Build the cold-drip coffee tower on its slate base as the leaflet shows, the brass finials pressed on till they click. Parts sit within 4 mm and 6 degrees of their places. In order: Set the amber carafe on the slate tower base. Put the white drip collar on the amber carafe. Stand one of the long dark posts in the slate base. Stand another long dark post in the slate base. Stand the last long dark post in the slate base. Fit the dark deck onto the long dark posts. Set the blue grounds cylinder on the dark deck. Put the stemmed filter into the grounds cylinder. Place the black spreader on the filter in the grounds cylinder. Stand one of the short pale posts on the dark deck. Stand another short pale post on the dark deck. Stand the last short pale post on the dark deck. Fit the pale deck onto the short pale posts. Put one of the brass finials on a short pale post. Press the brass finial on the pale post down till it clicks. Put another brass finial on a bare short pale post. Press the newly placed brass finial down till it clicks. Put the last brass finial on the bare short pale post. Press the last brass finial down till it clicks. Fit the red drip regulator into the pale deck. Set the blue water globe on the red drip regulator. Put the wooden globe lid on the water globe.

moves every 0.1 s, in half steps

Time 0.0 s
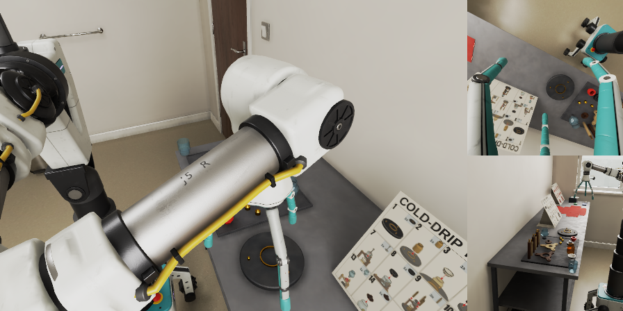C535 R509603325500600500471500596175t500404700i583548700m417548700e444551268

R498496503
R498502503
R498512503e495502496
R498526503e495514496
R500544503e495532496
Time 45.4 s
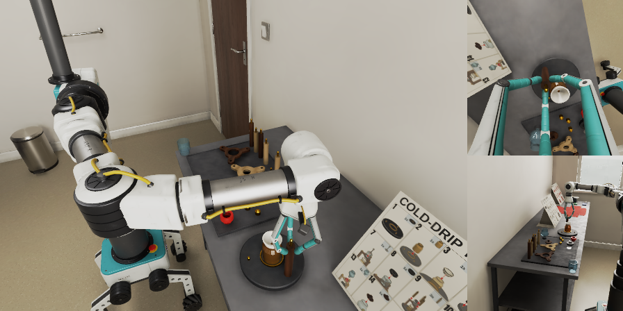C535 R531649361498600502416498554019t500485699i515508700m486509700e445578337

Rt500498500i501501500m499501500
Rt500498500i502501500m498501500
Rt500497500i503502500m497502500
Rt500497500i502501500
Rt500497500
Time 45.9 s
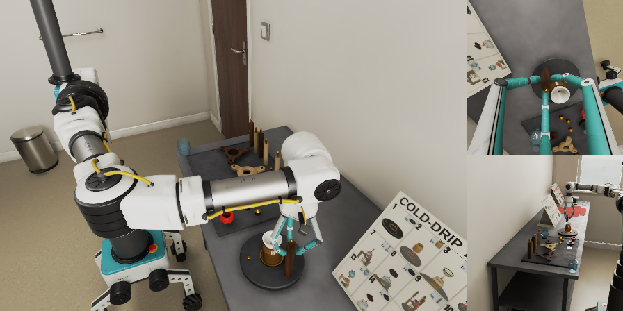C535 R531650361498600502416498554027t500481699i518510700m482511700e445578337

hold
R497492500t500495501i503502500m497501500
R497478500
R497458503t500497500i502501500
R496430505
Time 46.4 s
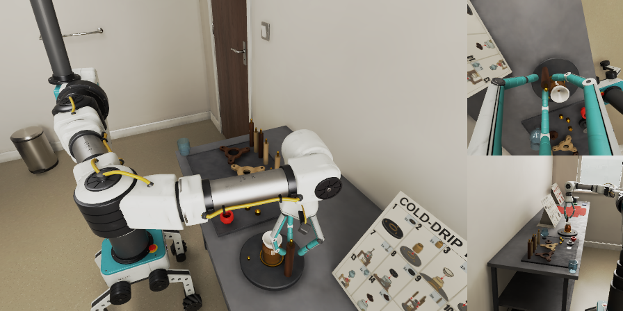C535 R531648361498600502416498554034t500476700i520512700m480512700e445578337

R496410517e512478507
R494404545
R494414579
R492436613
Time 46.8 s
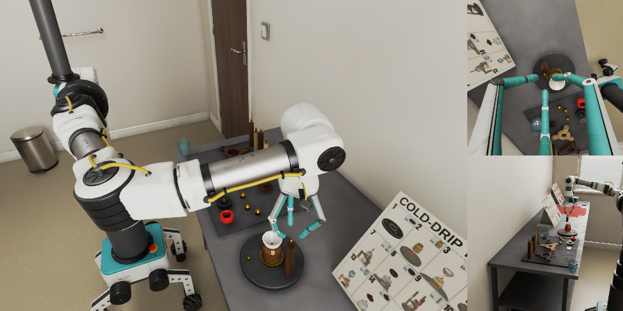C535 R531635366498600502416498554035t500476699i520512700m480512700e447575339

R491458636
R491476649e547486534
R490486656
R490492656498500499500
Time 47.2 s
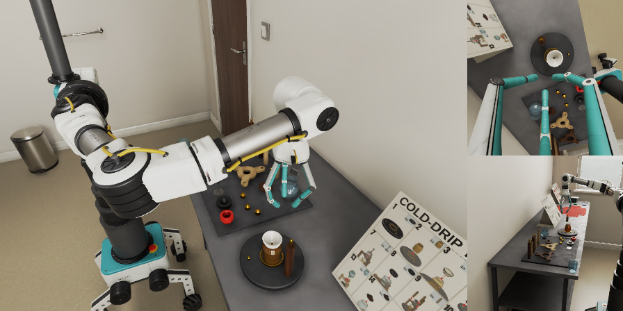C535 R530630387498600501416498554035t500476699i520512700m480512700e454573344

R489492657
R487494656
R489494657
R489494657e563486571
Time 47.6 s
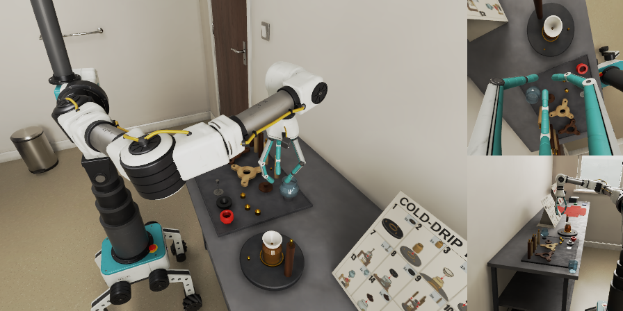C535 R529629410499600500416499554035t500476699i520512700m480512700e463571353

R491494657e564482579
R490494656
R489494657
R489496657
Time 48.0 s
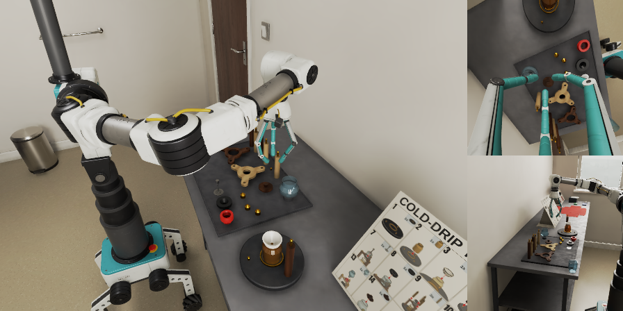C535 R527628434499600500416499554035t500476699i520512700m480512700e473568366

R489496657501500498500
R490496656
R489494657500500497500e548486614
R489494657
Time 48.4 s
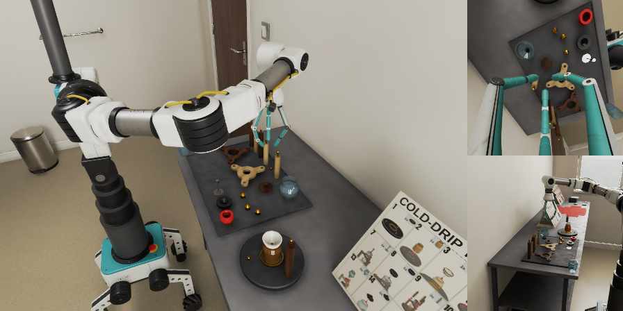C535 R526628458499600500416499554035t500476699i520512700m480512700e481566382

R489494657
R490494656
R490494656
R490500656
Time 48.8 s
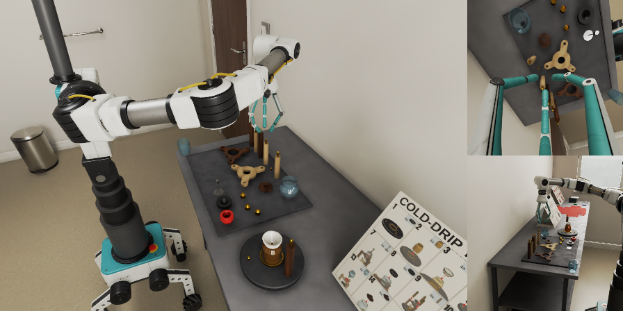C535 R525628479499600500416500554035t500476699i520512700m480512700e487564402

R489508650
R490526630
R492540603
R493548565
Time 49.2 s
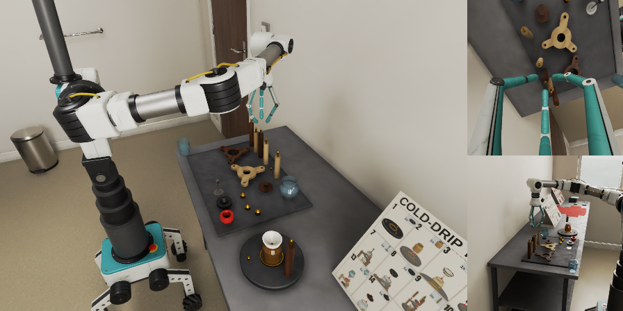C535 R524630501499600500416500554035t500476699i520512700m479512700e488565422

R495544535
R497532513
R497520503
R497512500
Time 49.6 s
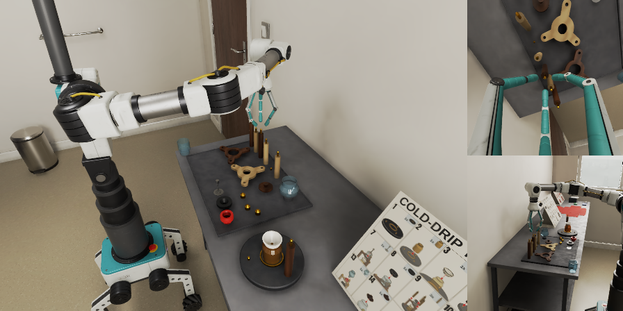C535 R523637507500600500416500554035t500476699i520512700m479512700e489568425

hold
hold
hold
R497514500
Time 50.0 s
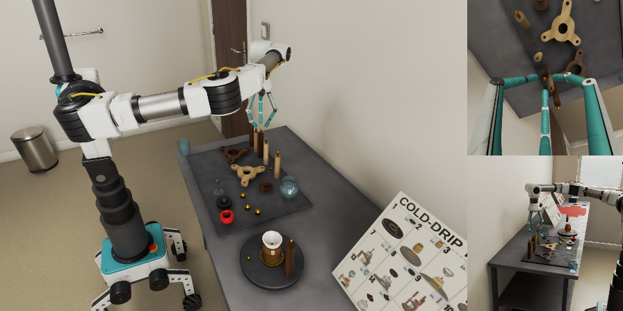C535 R523638507500600500416500554035t500476699i520512700m479512700e489569425

R497532500
R497554500
R499566502
R497562500
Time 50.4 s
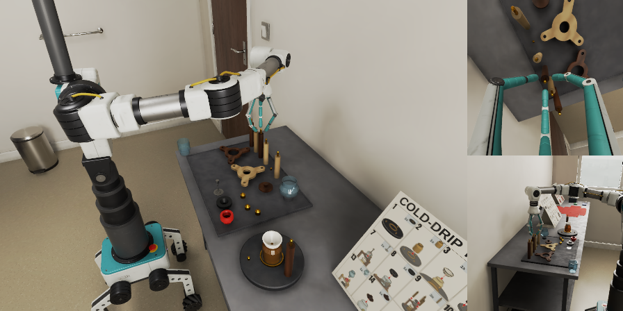C535 R524643507500600500416500554035t500476699i520512700m479512700e489572425

R497548500
R497532500
R497520500
hold
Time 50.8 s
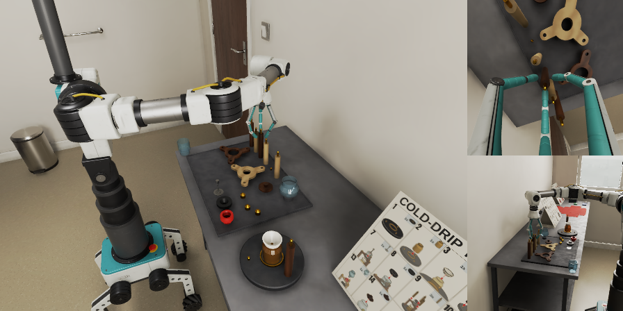C535 R524651507500600500416500554035t500476699i520512700m479512700e489576424

hold
hold
Rt500502500i497498500m503498500
Rt500505500i495497500m505497500
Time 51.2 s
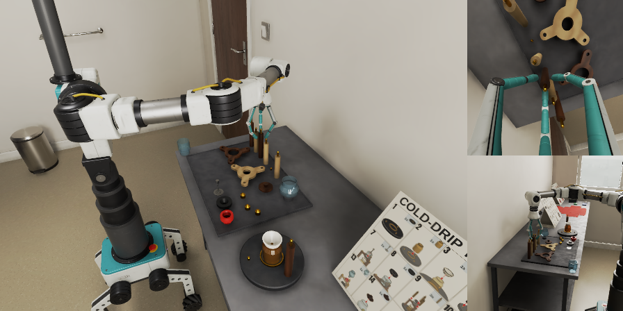C535 R524652507500600500416500554031t500477699i519511700m481511700e489576424

Ri495497500m505497500
Rt500504500i495497500m505497500
Rt500504500i495497500m505497500
Rt500504500i495497500m505497500
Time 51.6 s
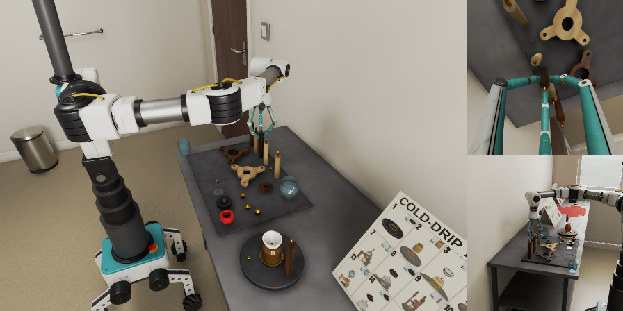C535 R524652507500600500416500554020t500482699i514508700m486508700e489576424

Rt500501500i498499499m502499499
Rt500507498i490494496m510494496
Rt500513495i482490492m518489492
Rt500518493i477487489m523487489
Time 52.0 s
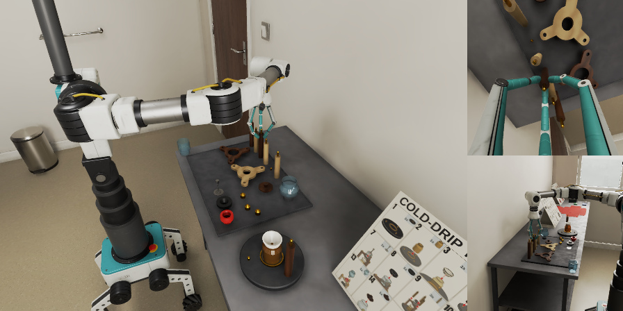C535 R524652507500600500416500554016t500484699i512507699m488507699e489576424

Ri478487490
Rt500516494
Rm522486490
hold
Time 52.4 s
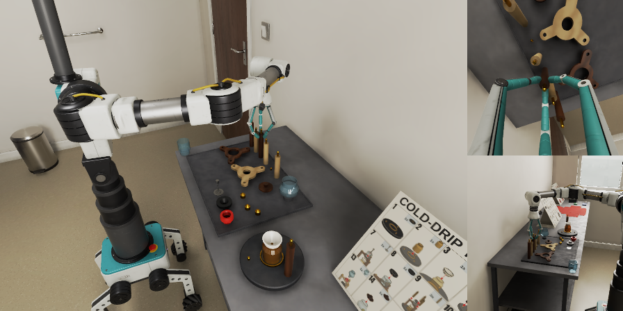C535 R524652507500600500416500554016t500484698i512507699m488507699e489576424

hold
R497482503
R497466503
R497438503
R497416500
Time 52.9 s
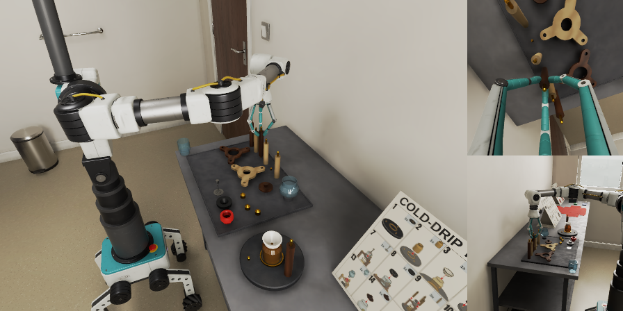C535 R524648507500600500416500554016t500484698i512507699m488507699e489574425

R497390500
R497370497
R495358491
R492358475
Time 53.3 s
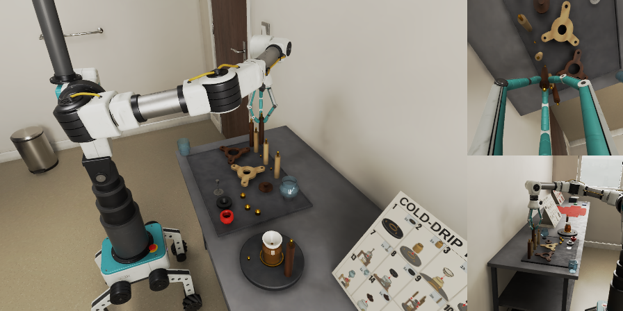C535 R524633507500600501416500554016t500484698i512507699m488507699e488566425

R488376443e489438451
R482398412
R478428386
R475454367
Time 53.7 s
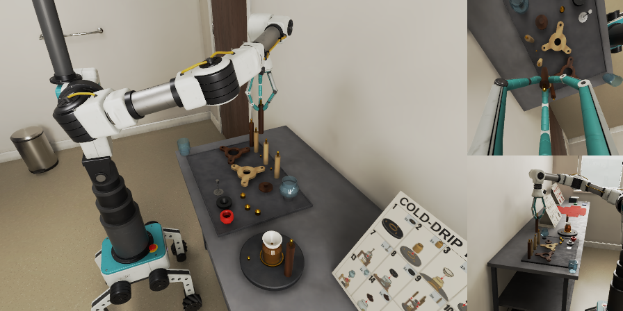C535 R522614496500600501416500554016t500484698i512507699m488507699e487557415

R476478360
R474496356
R474508356
R473516358
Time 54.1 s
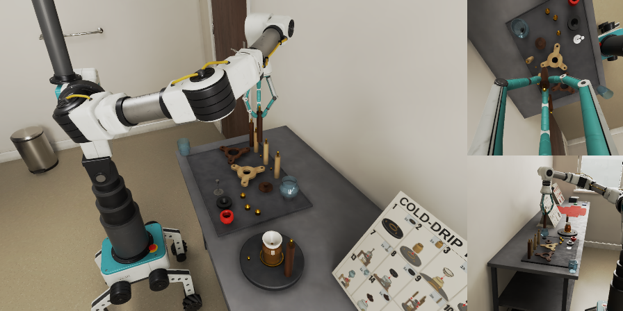C535 R519612474500600501416500554016t500484698i512507699m488507699e484558394

R473522358
R473524358
R473524358
R473524358
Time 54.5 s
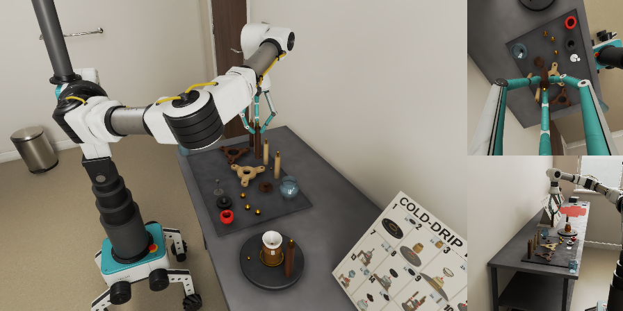C535 R516616452500600501416500554016t500484698i512507699m488507699e477562374

R475526359e428526383
R476526357
R476526357
R473524358
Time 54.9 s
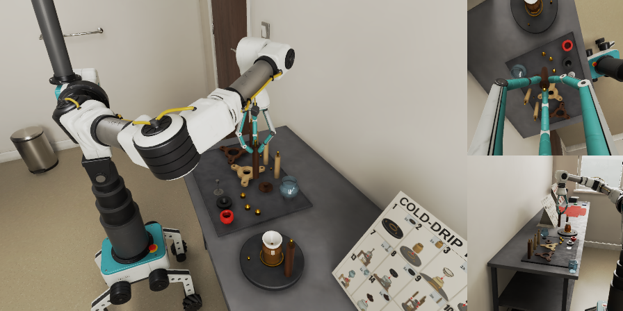C535 R513619432500600501416500554016t500484698i512507699m488507699e465567356

R473524358
R473524358
R474524356
R475526359
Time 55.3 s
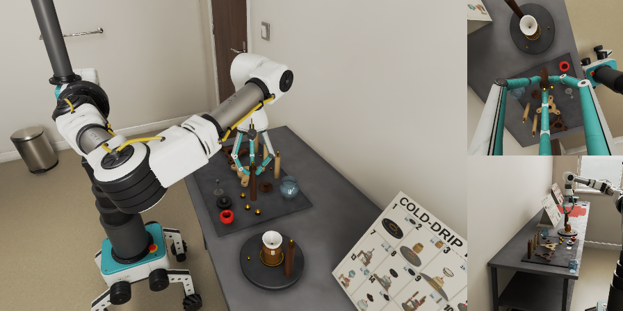C535 R509624410500600501416500554016t500485698i512507699m488507699e452572342

R476526357
R475528359
R477534366
R476542379
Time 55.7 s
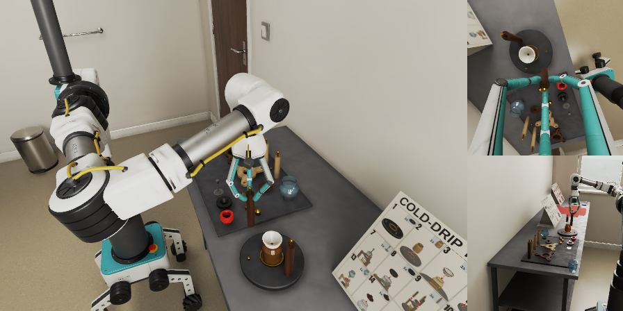C535 R506629385500600501416499554016t500485698i512507699m488507699e437577333

R482556412
R488568443
R493564474
R495552491
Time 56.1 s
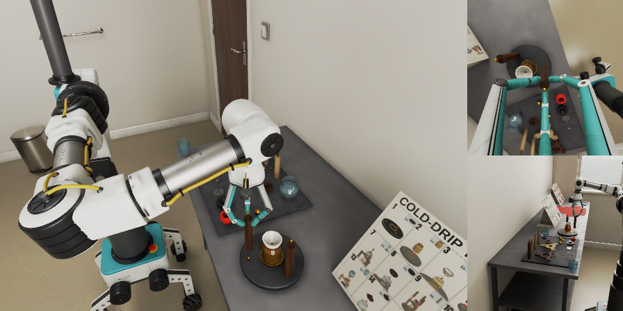C535 R504639374500600501416499554016t500485698i512507699m488507699e428580329

R497534497
R497522500
hold
hold
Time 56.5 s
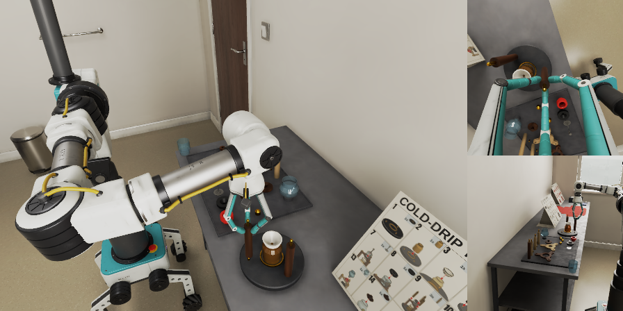C535 R504644373500600500416500554016t500485698i512507699m488507699e427580328

hold
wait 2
R496500502
R495502503
R495508503
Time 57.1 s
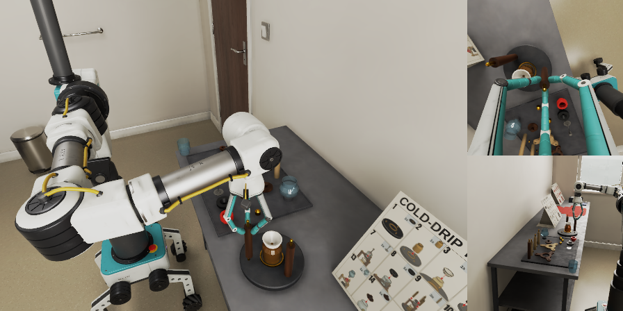C535 R504644373500600500416500554016t500485698i512507699m488507699e427580328

R496510502
R497512500
R497512500
R497512500
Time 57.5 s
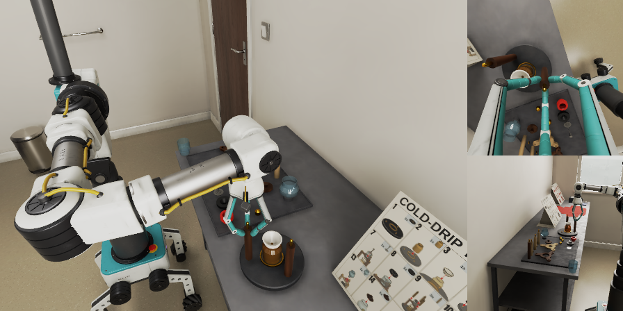C535 R504646373500600500416500554016t500485698i512507699m488507699e427580328

R496512502
R497514503
R497512503
hold
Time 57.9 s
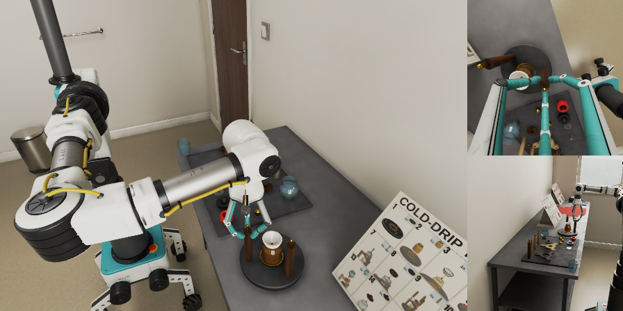C535 R504649373500600500416500554016t500485698i512507699m488507699e427580328

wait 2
Rt500510497i485492494m515490494
R497500500t500502499i497498499m504498499
Rt500499500i501500500m499500500
Rt500499500i501501500m499501500
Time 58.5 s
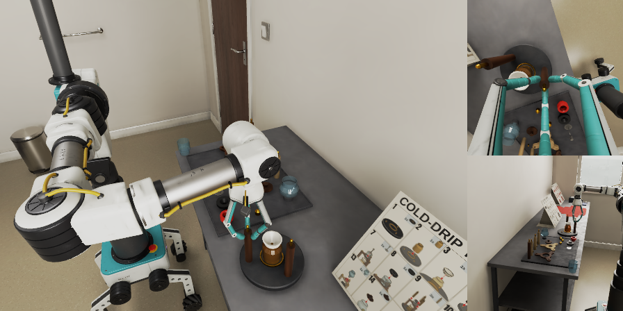C535 R504649373500600500416500554019t500482699i513507699m486508700e427580328

Rt500499500i501501500m499501500
Rt500498500i502501500m498501500
hold
Ri502501500m498501500
R497492503t500496501i505503500m496503500
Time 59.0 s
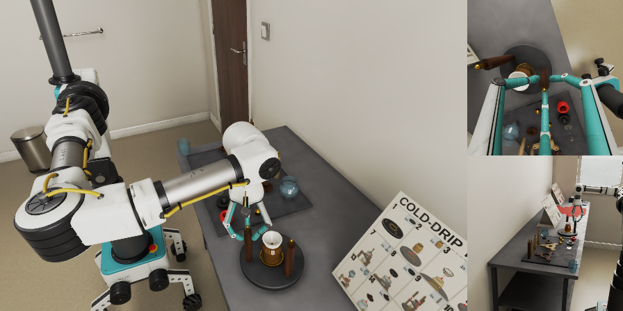C535 R504650373500600500416500554024t500480699i515509699m484509700e427580328

R497476503i505503500m495503500
R497456503
R497428503
R498410514
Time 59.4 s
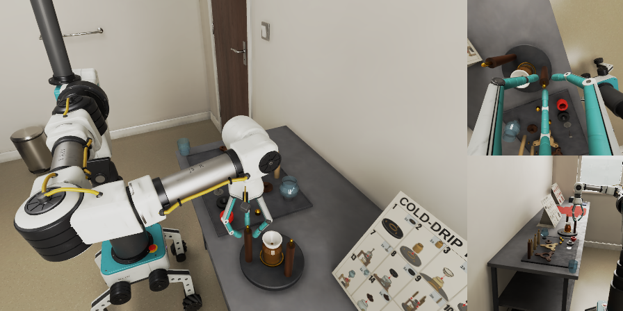C535 R504645373500600500416500554034t500477700i520511699m479512700e427580328

R501404545
R504416579t500499500
R506438612
R506458636
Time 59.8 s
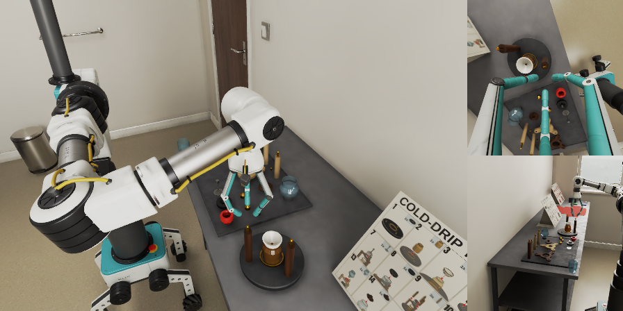C535 R504632382500600500416500554035t500476700i520512699m479512700e434578331

R506476649
R508486655
R510492657
R508494658e593462570
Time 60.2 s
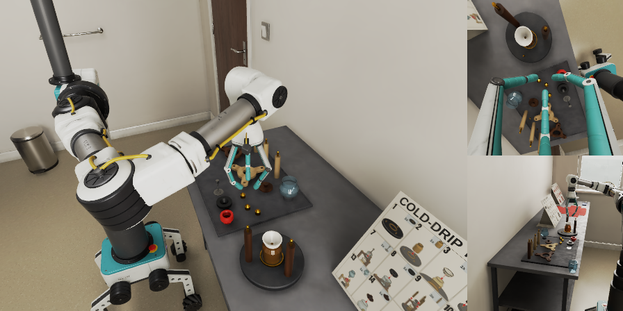C535 R506629405500600500416500554035t500476700i520512699m479512700e449576340

R507496657e589458577
R508494655e587456586
R507494654
R508494655
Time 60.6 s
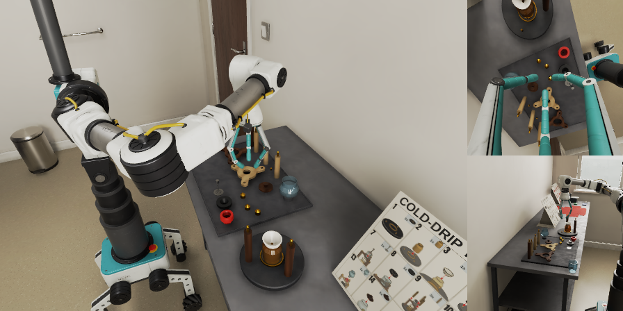C535 R508629429500600500416500554035t500476700i520512699m479512700e464569354

R507496657
R507496657
R508496658e570486619
R507496657e564486624
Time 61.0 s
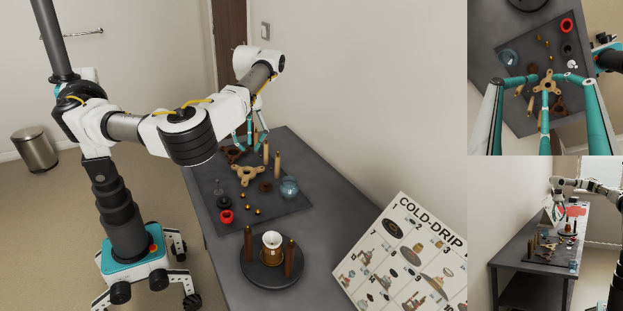C535 R509628453500600500416500554035t500476700i520512699m479512700e476567372

R507494657e557484631
R508494655e549486632
R508494655
R508496655
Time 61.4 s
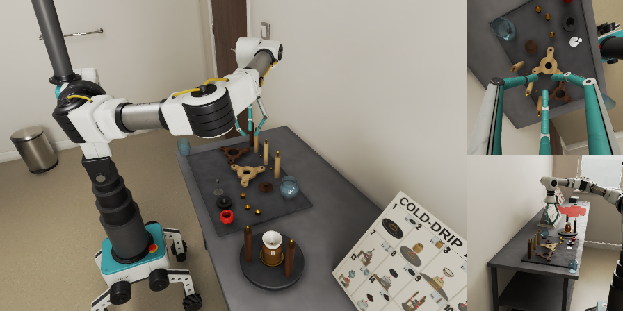C535 R511628477499600500416500554035t500476700i520512699m479512700e485564393

R507496657
R507496657
R507494657
R508496655
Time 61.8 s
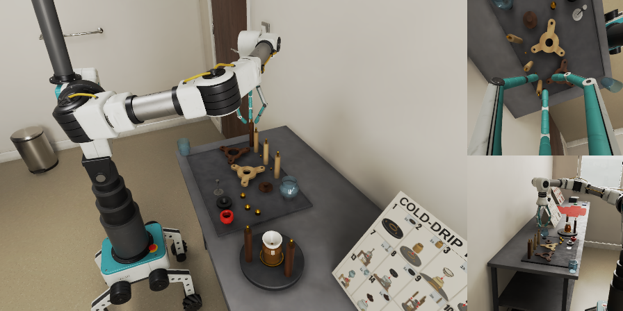C535 R512628501499600500416499554035t500476700i520512699m479512700e488563416

R508500655
R508510650
R506526630
R503542602
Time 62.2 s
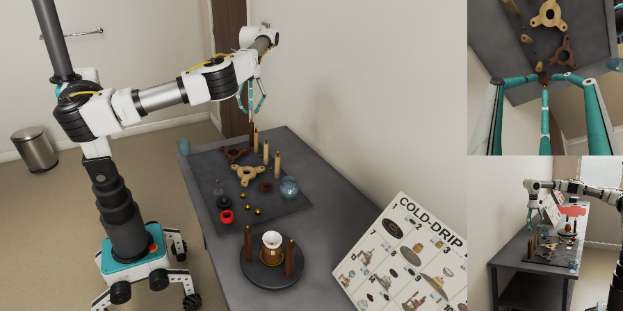C535 R514629524499600500416499554035t500476700i520512699m479512700e486564440

R501548564
R500544534
R500532513
R497520503
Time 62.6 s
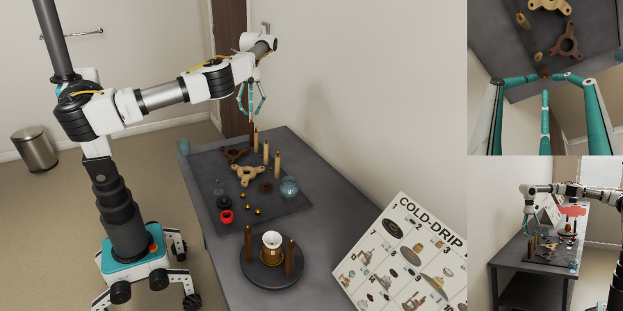C535 R515636532500600500416500554035t500476700i520512699m479512700e484568448

R496510502
hold
hold
hold
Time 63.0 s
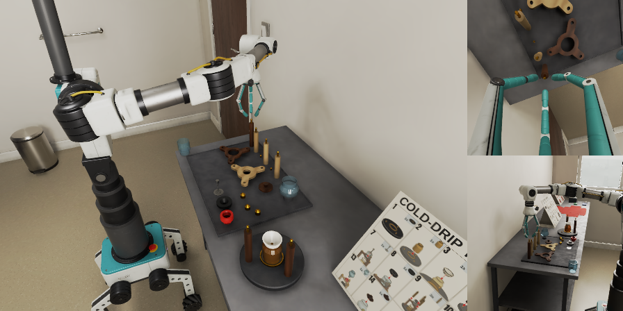C535 R514637532500600500416500554035t500476700i520512699m479512700e484568447

R497516500
R498534499
R498556499
R498568499
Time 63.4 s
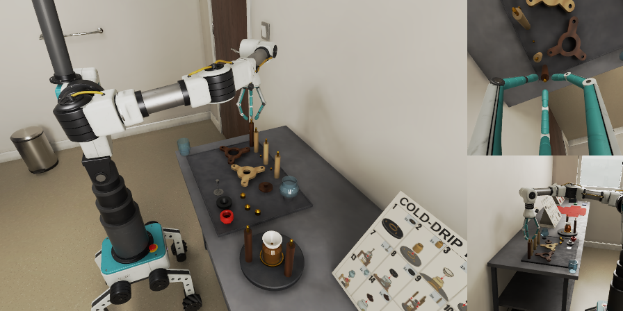C535 R515643532500600500416500554035t500476700i520512699m479512700e485570447

R497564500
R497550500
R496532502
R496520502
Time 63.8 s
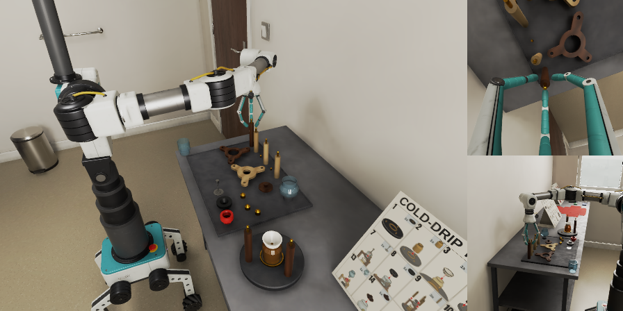C535 R515651532500600500416500554035t500476700i520512699m479512700e485575447

hold
hold
hold
Rt500503500i498499500m503498500
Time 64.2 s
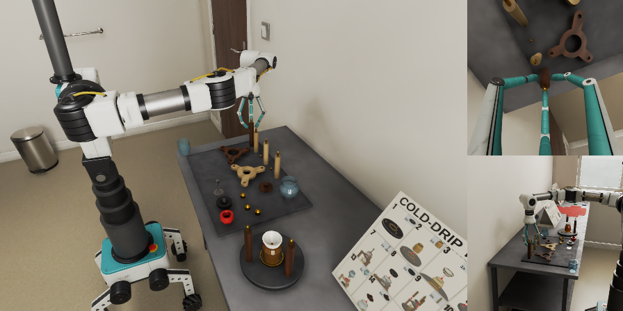C535 R515652532500600500416500554035t500476700i520512699m479512700e485576447

Rt500505500i496498500m505497500
Rt500505500i496498500
Rt500505500i496498500m505497500
Rt500505500i496498500m505497500
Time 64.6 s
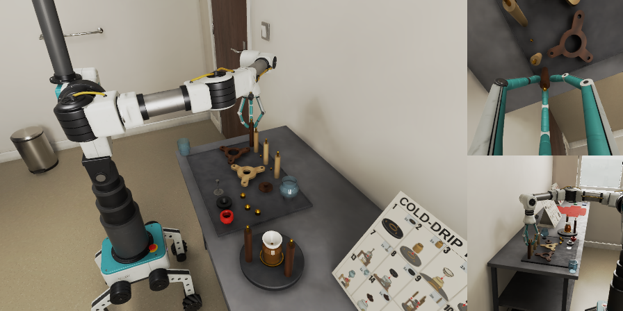C535 R514652532500600500416500554021t500483700i515509699m486508700e485576447

Rt500505500i496498500m505497500
Rt500501500i496497500m501500500
Rt500506498i492495497m508495497
Rt500513495i484491493m517490492
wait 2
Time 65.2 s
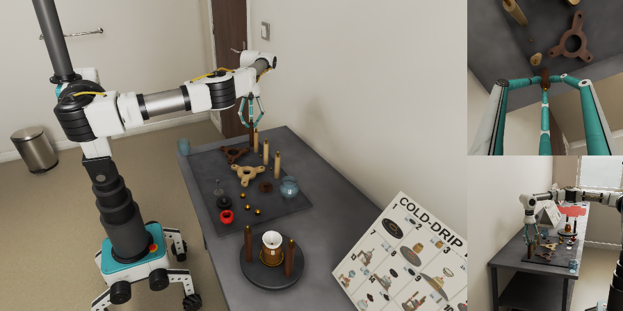C535 R515652532500600500416500554016t500486699i513508699m488507699e485576447

R497498500
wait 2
R497482500
R497464500
R499434502
